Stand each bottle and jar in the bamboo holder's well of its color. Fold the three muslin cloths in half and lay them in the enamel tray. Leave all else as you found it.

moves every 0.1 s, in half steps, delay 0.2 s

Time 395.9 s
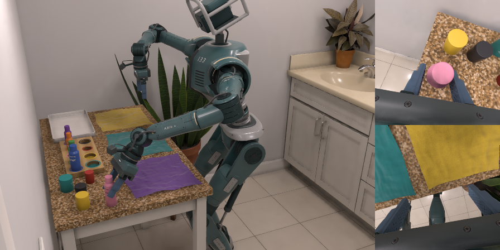C524 R442661700500600500471500596110e456602774 L430686527446579472455500589043e531616538

L500500500500500500497
hold
L500500500500500500497
hold
L500500500500500500497
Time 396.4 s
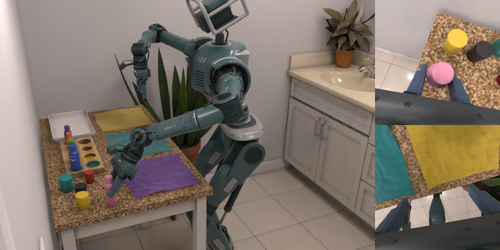C524 R442661700500600500471500596110e456602774 L430686527446579472455500589037e531616538

hold
L500500500500500500497
hold
L500500500500500500497
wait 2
L500498500
L500494500
L500486500
L500480500
L500476500
L499470503
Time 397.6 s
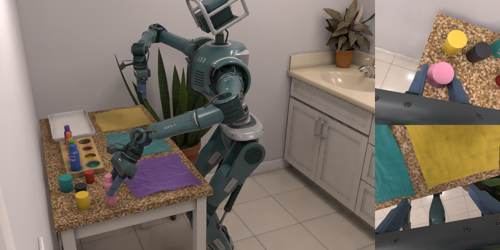C524 R442661700500600500471500596110e456602774 L430685527445579472455500589035e531616538

L500464504
L499460509
L496462517
L490466530
L486476544
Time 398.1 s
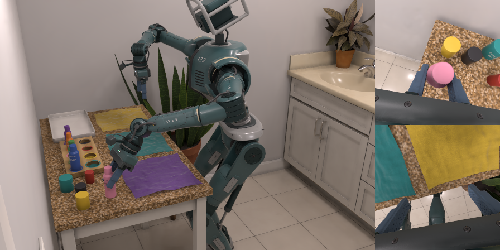C524 R442661700500600500471500596110e456602773 L430676528445579472455500589035e533615538

L486482552
L483488558
L483494562500502500500e470486505
L482496565501506502500e468486506
L480496567501508502500e469484508
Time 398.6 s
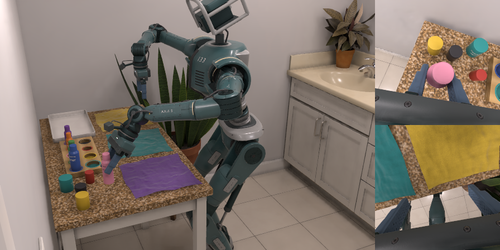C524 R442661700500600500471500596110e456602773 L427670539446579472455501589035e529613538

L479498570500510500500e463486510
L476498571500510500500e457490512
L474498572500512500500e456490512
L474500572500514500500
L472500574500514500500
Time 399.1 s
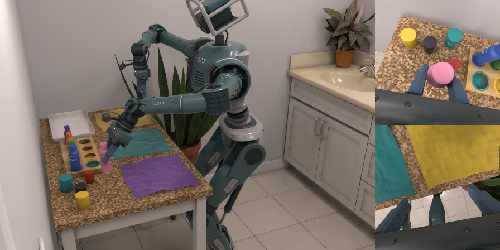C524 R442661700500600500471500596110e456602774 L422670555444579475460500592035e520610541

L472500574500514500500
L470500573502514499500
L467498572502514499500
L465498571500512500500
L464498569500512500500e447488530
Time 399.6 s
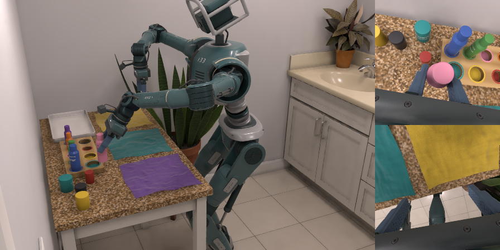C524 R442661700500600500471500596110e456602773 L415670575441579482472501596035e508608545

L463500565500510500500e445488536
L459500562500510500500
L458500559500508500500
L454498554501506502500
L450498544
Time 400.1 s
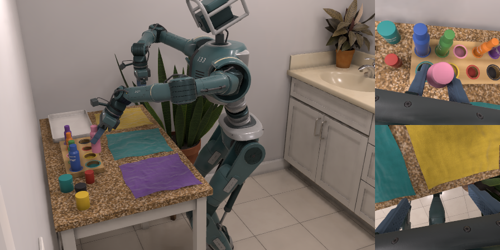C524 R442661700500600500471500596110e456602773 L405670595440579489483500599035e493606554

L448500537500502500500
L446500527e459500543
L446500516e465502539
L448502505e470506535
L452506499
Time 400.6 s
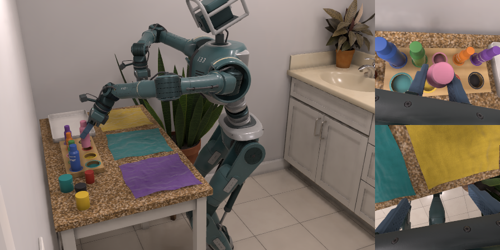C524 R442661700500600500471500596110e456602773 L393670606440579491486500599035e481607565

L457510495
L464516496
L477524496
L489526498
L496524500
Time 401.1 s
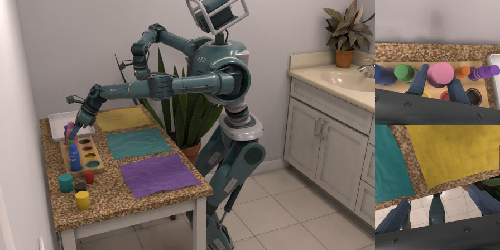C524 R442661700500600500471500596110e456602773 L380672606440579491486500599035e474610572

L498520501
L499514498
L501508497
hold
hold
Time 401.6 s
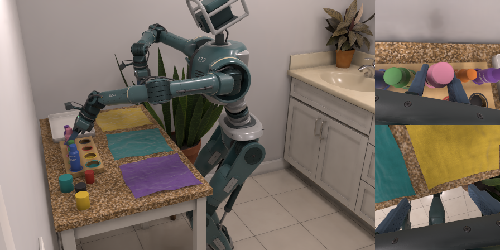C524 R442661700500600500471500596110e456602774 L377678606440579491486500599035e473614574

hold
L500500500
hold
L498500501
L499502503
hold
L500502500
L500502500
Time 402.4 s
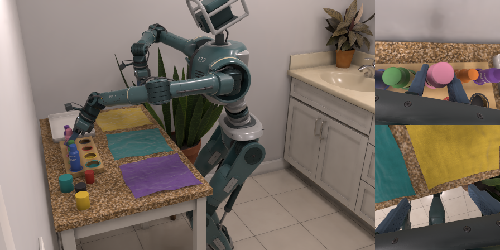C524 R442661700500600500471500596110e456602774 L377679606439579491486500599035e473614574

L500502500
L500504500
hold
L500504500
L500504500
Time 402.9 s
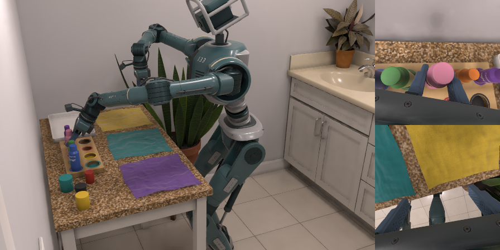C524 R442661700500600500471500596110e456602774 L377680606439579491486500599035e473615574

L500504500
L500506500
L500506500
L502506499
L502506499
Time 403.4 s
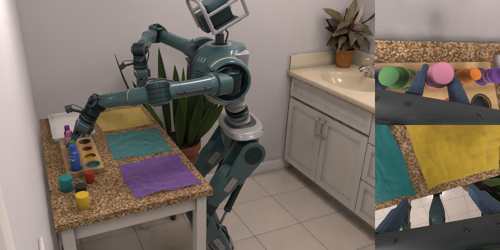C524 R442661700500600500471500596110e456602774 L377681606439579491486500599035e473615574

L500508500
L500506500
L500504500
hold
L500502500
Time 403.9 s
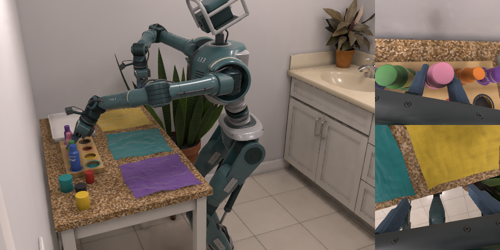C524 R442661700500600500471500596110e456602774 L377683606439579491486500599035e473617575

L500502500
L500502500
L500502500
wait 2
L500502500500500500509
hold
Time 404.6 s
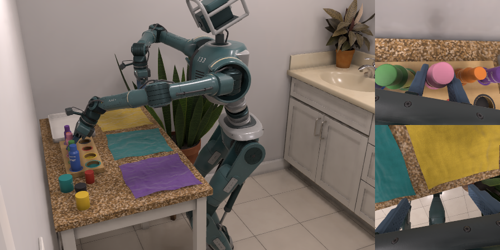C524 R442661700500600500471500596110e456602774 L377683606439579491486500599035e473617575

hold
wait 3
L503496501
L505492502
L509486501e501482497
L513480501e507478491
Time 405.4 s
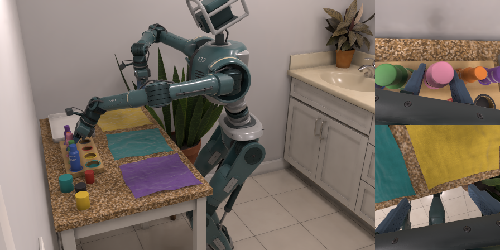C524 R442661700500600500471500596110e456602774 L377684606439579491486500599044e473617574

L518472502
L520468503
L525464503
L529458504
L534454500500498500500
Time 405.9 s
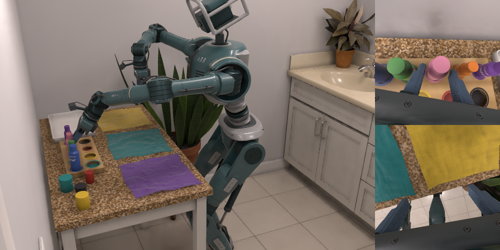C524 R442661700500600500471500596110e456602774 L381678607439579491486500599044e475612571

L538456494500496500500
L545468477500496500500
L547482461500494500503e539480462
L549494448500494500500
L547502442499492498500
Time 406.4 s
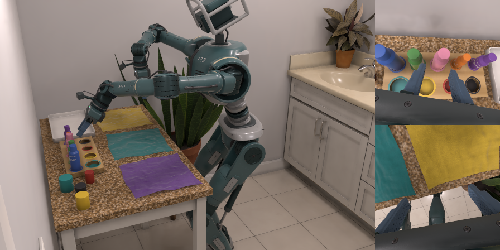C524 R442661700500600500471500596110e456602774 L391667605439579490484500599044e481606564

L547508437499492498500
L547510437500492500500
L544512436500490500500
L542516435500490500503e553506465
L540520436500492500500e551506470
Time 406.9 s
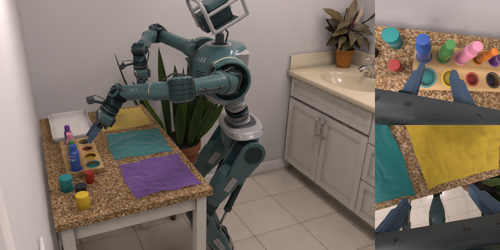C524 R442661700500600500471500596110e456602774 L404667590440579486477500597047e495606553

L536520437500492500500
L531526439500494500500
L521534443500494500500
L505542456
L486546469499496498500
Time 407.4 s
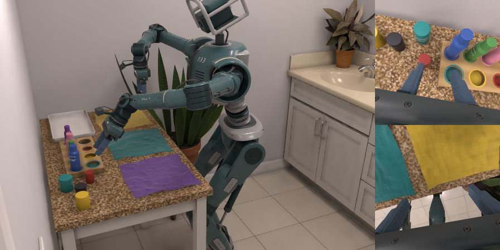C524 R442661700500600500471500596110e456602774 L413672573441579481470500595050e508609545

L475548479
L472544487500498500500
L475540490e471510513
L478534493
L483528494
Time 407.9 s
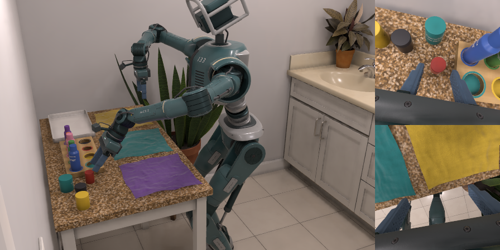C524 R442661700500600500471500596110e456602774 L410684565442579480467500594050e506614545

L485522495
L489514498
L493510498
hold
hold
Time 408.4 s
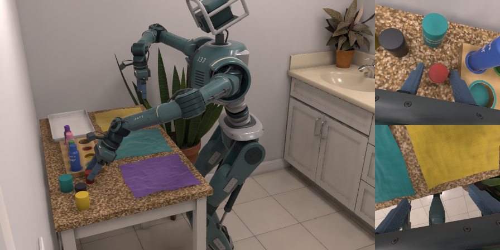C524 R442661700500600500471500596110e456602773 L405691563442579480467500594050e501616548

hold
L500498500500500500497
hold
L500500500500500500497
hold
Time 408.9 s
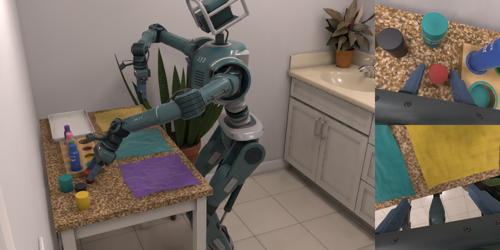C524 R442661700500600500471500596110e456602773 L405692563442579480467500594047e500616548

L500500500500500500497
hold
L500500500500500500497
hold
L500500500500500500497
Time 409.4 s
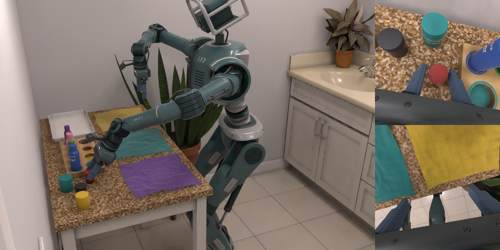C524 R442661700500600500471500596110e456602773 L405692563442579480467500594038e500616548

hold
L500500500500500500497
hold
L500500500500500500497
hold
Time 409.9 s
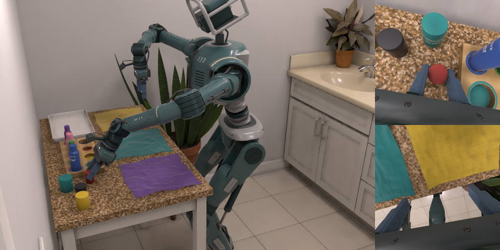C524 R442661700500600500471500596110e456602774 L405692563442579480467500594032e500616548

L500500500500500500497
hold
L500500500500500500497
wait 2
L500496500
L500490500
L500482500
L500474500
L500464500
L501458504
L506458517
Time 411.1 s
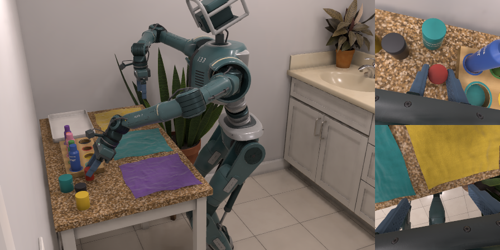C524 R442661700500600500471500596110e456602774 L405687563442579480467500594032e501615547

L509462531500502500500e503476501
L511474547500504500500
L510486560500506500500
L505496571500508500500
L498500574500510500500
